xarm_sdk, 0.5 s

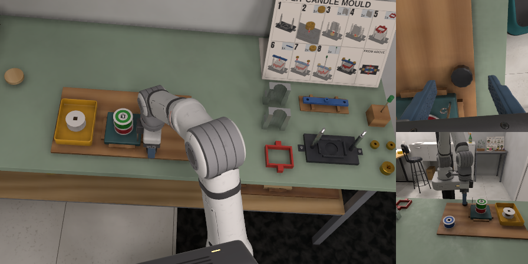R 519 147 862, 1 0 -100, -99 15 -1, 69. Camera -159 242 2084, 49 -17 -85, -15 -98 11
arm.set_servo_cartesian([519.1, 147.4, 862.3, -179.6, 0.0, -98.8])
arm.set_gripper_position(535)

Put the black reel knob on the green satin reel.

arm.set_servo_cartesian([519.5, 147.9, 844.1, -179.5, 0.0, -98.8])
arm.set_gripper_position(388)
